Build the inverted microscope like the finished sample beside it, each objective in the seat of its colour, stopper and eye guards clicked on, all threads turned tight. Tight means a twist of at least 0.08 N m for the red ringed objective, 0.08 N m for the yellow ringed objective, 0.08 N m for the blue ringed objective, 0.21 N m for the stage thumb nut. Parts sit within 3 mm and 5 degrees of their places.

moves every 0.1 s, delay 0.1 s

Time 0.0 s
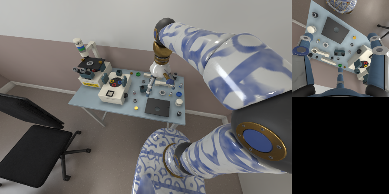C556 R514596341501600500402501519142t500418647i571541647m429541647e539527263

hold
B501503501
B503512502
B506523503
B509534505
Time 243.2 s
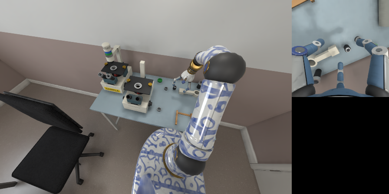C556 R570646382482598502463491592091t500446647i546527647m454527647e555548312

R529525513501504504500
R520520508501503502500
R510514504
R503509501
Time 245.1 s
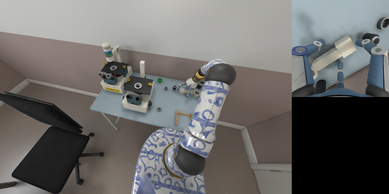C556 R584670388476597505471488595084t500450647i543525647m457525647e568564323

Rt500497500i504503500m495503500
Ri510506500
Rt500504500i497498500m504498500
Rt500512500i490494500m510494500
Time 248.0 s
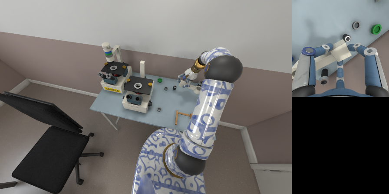C556 R572644389479597509492489599043t500470646i523515644m473514646e557550315

R465473504498517498500i478485489
R464473504499518499500
R464473503499518499500t499529485i479486489m533473475
R465473503499518499500
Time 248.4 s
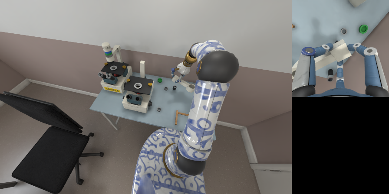C556 R557633391484598513518490598043t500470646i523515644m473514646e546544309

R464474504499518499500t499529485i480486490
R464474504499517499500
R464474503499517499500
R465473503500518500500t499530485i481487491m533472474
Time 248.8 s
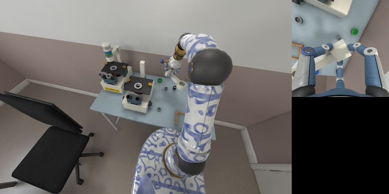C556 R539620393491598515547491588043t500470646i524514644m473514646e535540304

R465474503501518500500e480499494
R465474503501518500500t499530486i482487492m533472475e480500496
R464473504501518501500
R465473504501518501500
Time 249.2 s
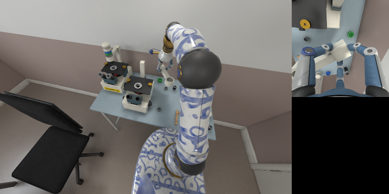C556 R526609395495598519567489574043t500470646i524514644m473514646e529540302

R465474503501518500500t499530485i483487492
R464474503501518500500t499530486
R464474504501517500500t499530486i484488493
R465475504501517501500t499530485m532472474
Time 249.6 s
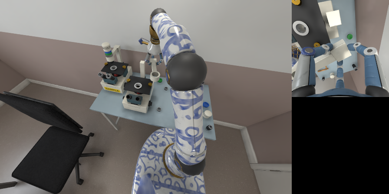C556 R510598396500598522584488552043t500470646i524514645m473514646e521541302

R467479503502516501500t499530485
R472485503501514500500t499530486i485488494m532472475
R481497502500510500500t499530485m531472475
R490508502500505500500t499530485
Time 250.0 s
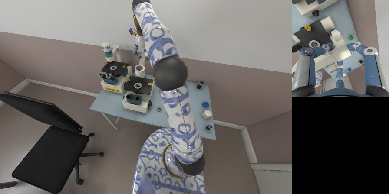C556 R495588398506597523595488528043t500470646i525514645m474514646e513549308

R497509500t499530485m531471475
R499507499t499530485i485489493
R500504500500500501500t499530486i485489494
R500502500t499530486i486489494
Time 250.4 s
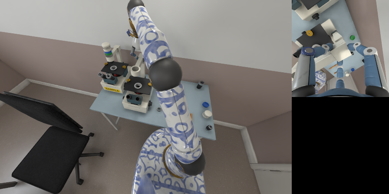C556 R493592399506597523596487526043t500470646i525514645m474514646e512549308

Rt499530486
R500500499t499530486
R501500499t499530485
Rt499530485
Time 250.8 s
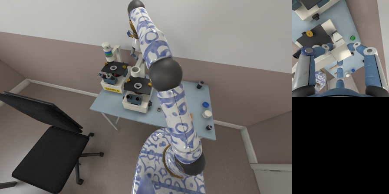C556 R493593399506597523596488526043t500470646i525514645m474514646e512548307

Rt499530485
Rt499530485
Rt499530485
R500501502t499530485
R500504504499498501500t499530485
R501508505498497502500t499530485
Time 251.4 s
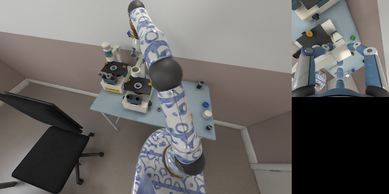C556 R493593399506597523596488526043t500470646i525514645m474514646e512549308

R501510506498496502500t499530485
R501510504t499530485
R500507501t499530485
R500504499t499530485
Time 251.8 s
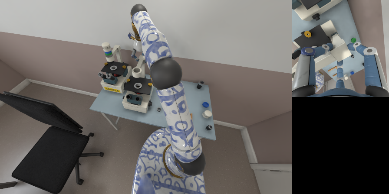C556 R493598401503598522595491530043t500470646i525514645m474514646e513550310

Rt499530485
R500501500t499530485
Rt499530485
Rt499530485
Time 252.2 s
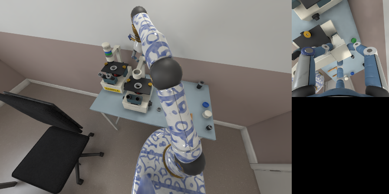C556 R493599401503598522595491530043t500470646i525513645m474514646e512550310

Rt499530485
R500501499t499530485
R500503500t499530485
R500506500t499530485m530470475
